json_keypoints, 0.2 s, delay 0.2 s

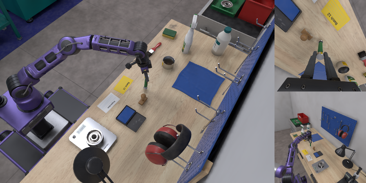R 497 -506 139, 14 -15 -98, 73 69 0, 25. Camera -181 -866 1174, 46 28 -84, 57 -82 3
{"arm": {"points": [479.3, -487.8, 256.0, 480.5, -521.1, 138.6, 512.8, -490.4, 138.7]}}

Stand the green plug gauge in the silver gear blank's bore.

{"arm": {"points": [436.4, -459.3, 316.4, 439.0, -485.4, 198.9, 454.6, -472.9, 198.1]}}
